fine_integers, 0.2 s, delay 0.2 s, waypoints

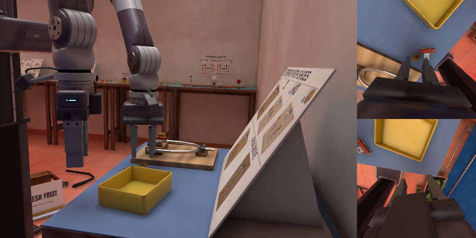R 418 -299 94, 1 0 -100, 48 -88 0, 56. L 452 -89 47, -1 0 -100, -90 -44 0, 32. Base. Camera 764 -759 267, -31 93 -18, 95 32 3
41764,-29891,9413,30424,7792,98,5600,45228,-8942,4738,26613,-16690,-133,3200,0,0,0

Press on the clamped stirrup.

41771,-29915,9401,30424,7791,98,5600,45229,-8947,2276,26605,-16698,-88,3200,35,-3,1
